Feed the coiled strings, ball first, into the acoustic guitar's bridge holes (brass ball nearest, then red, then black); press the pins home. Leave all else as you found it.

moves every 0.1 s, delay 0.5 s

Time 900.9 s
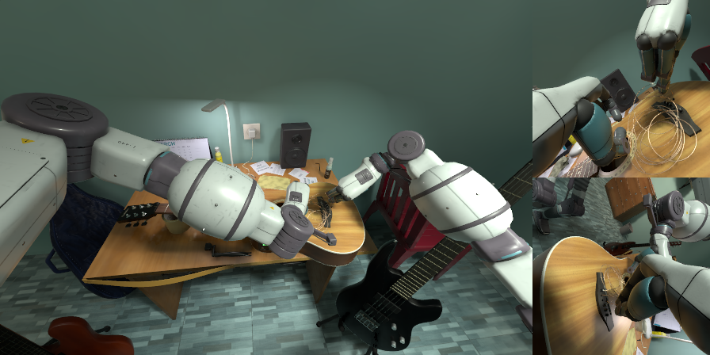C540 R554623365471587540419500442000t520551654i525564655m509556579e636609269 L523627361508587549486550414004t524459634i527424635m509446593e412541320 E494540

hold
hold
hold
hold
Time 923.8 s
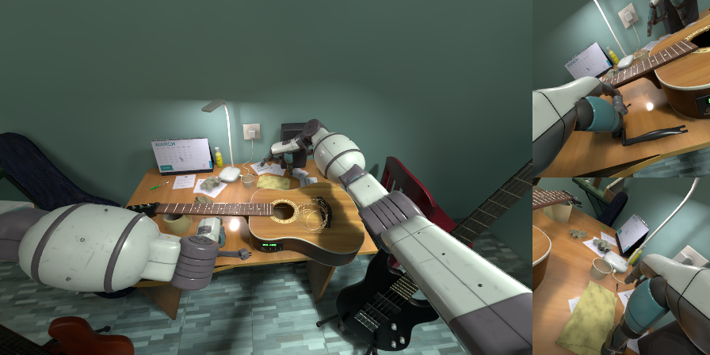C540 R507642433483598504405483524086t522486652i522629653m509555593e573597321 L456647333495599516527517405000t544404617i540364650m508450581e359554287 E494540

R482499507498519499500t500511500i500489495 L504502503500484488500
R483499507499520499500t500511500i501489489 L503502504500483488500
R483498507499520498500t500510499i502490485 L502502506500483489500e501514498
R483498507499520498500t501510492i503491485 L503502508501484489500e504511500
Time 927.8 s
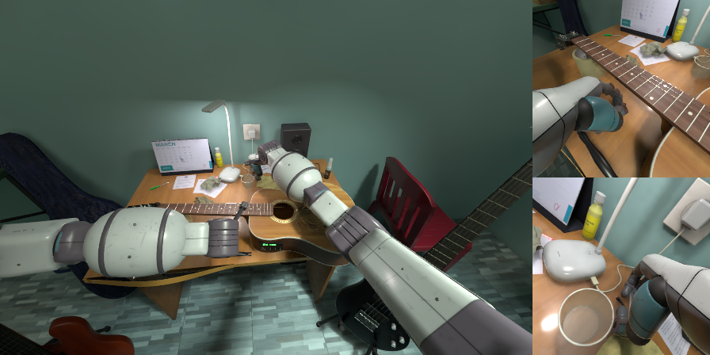C540 R481661442494600504464495593009t524537632i526579635m509554593e553607318 L464656348532589532589484457000t544404617i541363649m508450581e366577288 E494540

Li498503502
R501503500
L500503500
Rt500501500i500498500
Rt500504500i501495500 L500502499
L501501498
Ri501495500 L502500496
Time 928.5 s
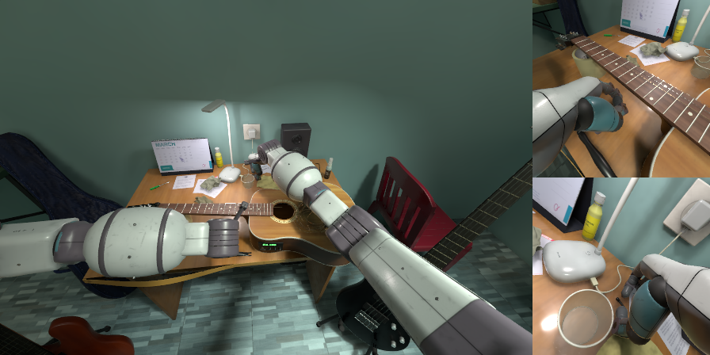C540 R481661442494600503464495593009t524537633i526579635m509554593e553606318 L464656348532589532589484457000t544404617i540363649m508450581e366577288 E494540

Rt500503500i500495500 L502501493
Ri500495500 L503501491
Rt500503500i500495500 L503501491
Rt500503500i501495500 L504501492
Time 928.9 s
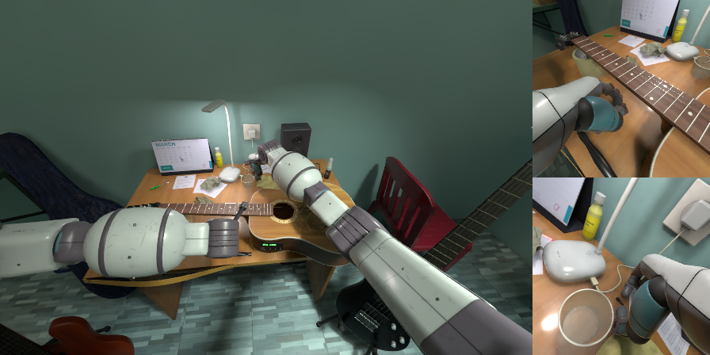C540 R481661442494600503464495593007t524538633i526577635m509554593e553607318 L464656348532589532589484457000t544404617i540363650m508450581e366577288 E494540

Rt500503500i501495500 L504502492
Rt500504500 L505502492i499501500e502500502
Rt500504500 L505502492
Rt500504500 L506501493
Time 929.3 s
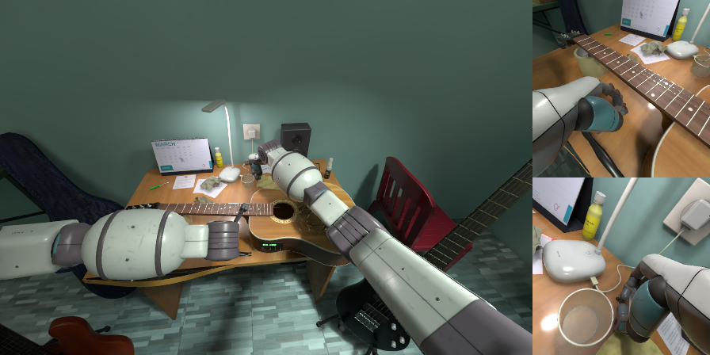C540 R481661441494600503464495593001t524542633i527572635m509554593e553607318 L465656346532589531589483457000t544404617i540364650m508450581e366578287 E494540

Rt500499500 L507501493
Rt500501499i500497499m500500498 L507501494
Ri500497498m500499496 L507501495
Rt500502499i500496499 L505497497
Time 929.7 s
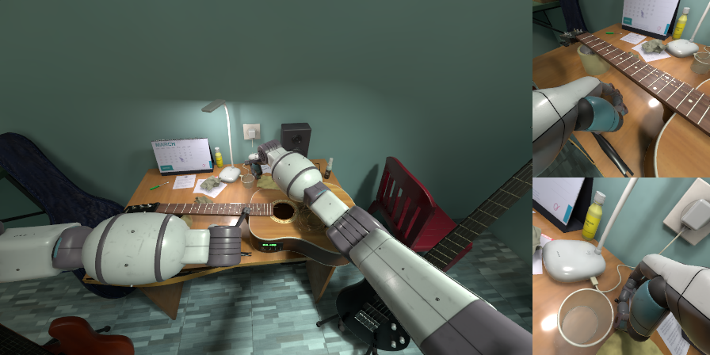C540 R481661442494600503464495593000t524546633i528565635m509554593e554607318 L467656342532589531589483457000t544404617i540364650m508450581e367579287 E494540

Rm500500496 L502492498
Rm500500496 L496484494e493490498
L492477488i501499500e488486495
Rm500500496 L489471484e485485492
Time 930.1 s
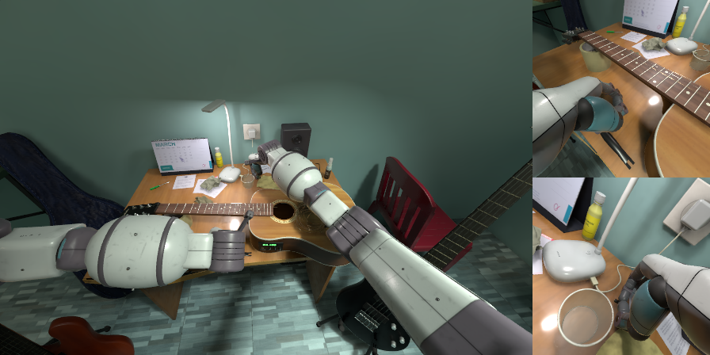C540 R481661442494600504464495593000t524547633i528565635m509554593e554607318 L469656339532589531589483457000t544404617i540364649m508450581e368580288 E494540

L489472483e486486491
Rm500500496 L492482489
L497493496
Rm500501498
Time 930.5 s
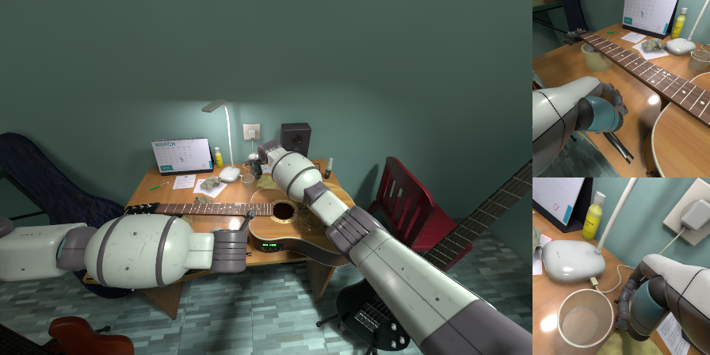C540 R481661442494600504464495593000t524547633i528564635m509554588e553607318 L470654338532589531589483457000t544404617i539365650m508450581e368579288 E494540

hold
hold
R501499500
R501495501e504497503
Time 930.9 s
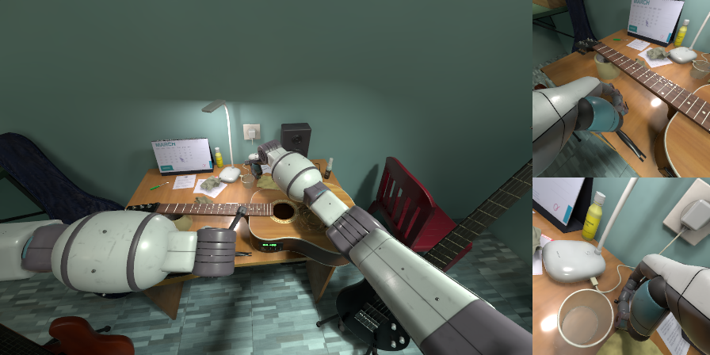C540 R481661442494600504465495593000t524547633i528564635m509554584e553607318 L466643332533589531588482457000t544404617i540364650m508450581e363574285 E494540

R501488501t501504499i501497498m500500499
R501481501
R500473500
R500470500
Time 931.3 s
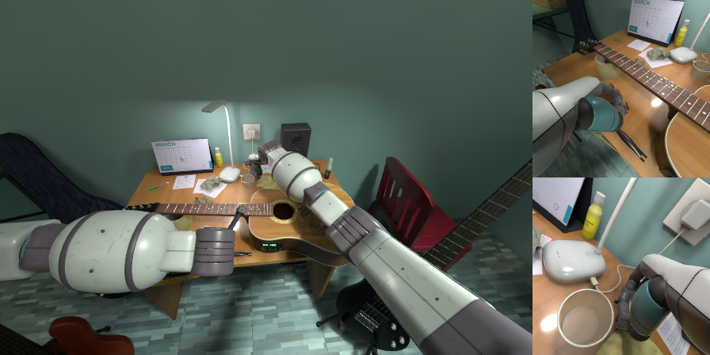C540 R481661442494600504464495593000t524547633i528564635m509555581e553607318 L466643331533589531588482457000t544404617i540364650m508450581e363574285 E494540

R500478500
hold
hold
hold
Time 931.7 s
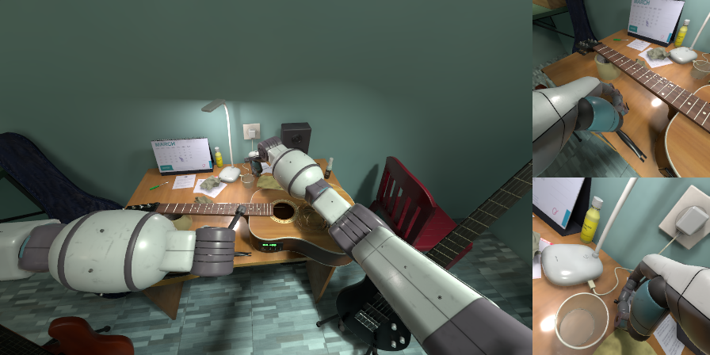C540 R481656441494600504465495593000t524547633i528564636m509555581e555605318 L466642331533589531588482457000t544404617i540364650m508450581e363574285 E494540

hold
hold
hold
R500499500
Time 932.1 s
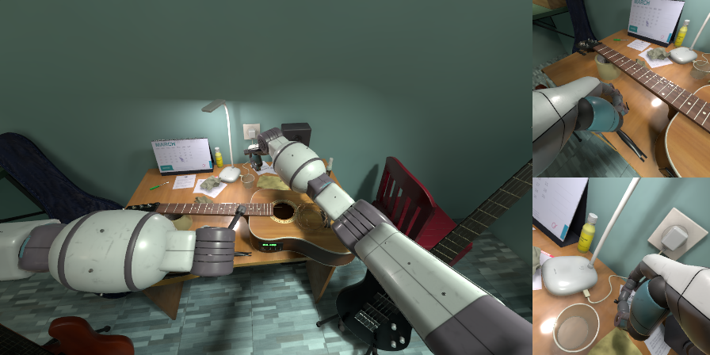C540 R481648442494600504465495593000t524547633i528564636m509555580e557603320 L466643331533589531588482457000t544404617i540364650m508450581e363574285 E494540

hold
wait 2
R500482497 L500482500502506502500
R500463495 L501464501504511504500e492477500
R502449492 L503456504506515505500e491468501
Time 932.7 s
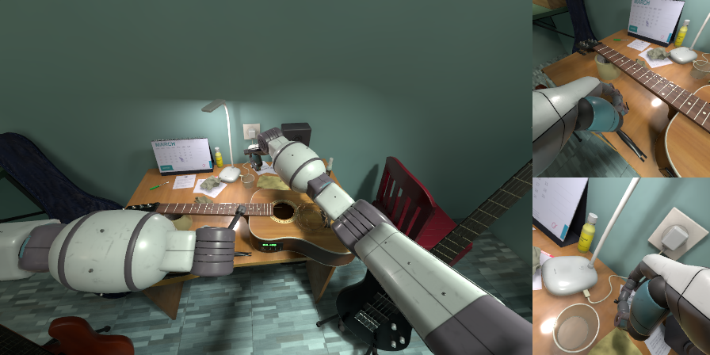C540 R481648442494600503465495593000t524547633i528564636m509555580e557603320 L466642331533589531588482457000t544404617i540364650m508450581e363574285 E494540

R506452488 L505462506505516505500e494471501
R515457483500497499500 L507469510505517506500e494475501
R522459477500495500500 L510473514506517506500e496477502
R529462471500494500500 L511475516506518505500
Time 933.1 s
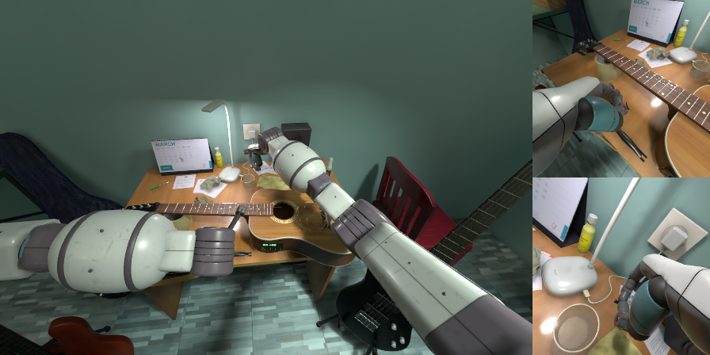C540 R481646441495600503464495593000t524548633i528564636m509555580e557603319 L466641331533589530587483455000t544404617i540364650m508450581e362573285 E494540

R532466467500494500500 L511475515506518505500
R535475464500494499500e545502487 L510475515506518505500
R536483462499494500500e547504483 L510475515506517506500
R539491461499495500500 L510475516506517506500
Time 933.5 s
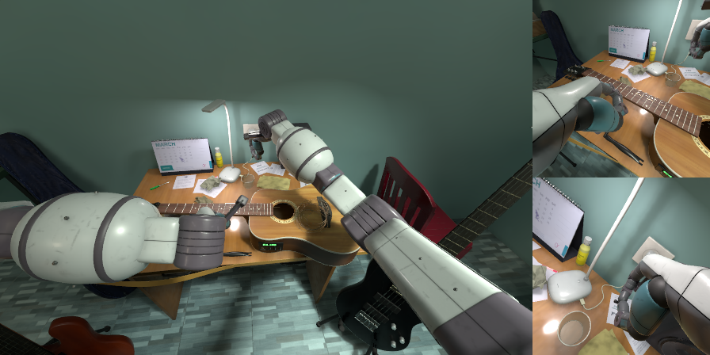C540 R484627437495600504463494593000t524548633i528564636m509555580e564600321 L467625334533590530576494436000t544404617i540364650m508450581e359561286 E494540

R541498459499495500500t500502499i500496497 L511476515506518505500e496479496
R542500457499495500500 L511479514506518505500
R541500456499496500500 L511482513506518505500
R541500457499496500500 L511486511506518505500
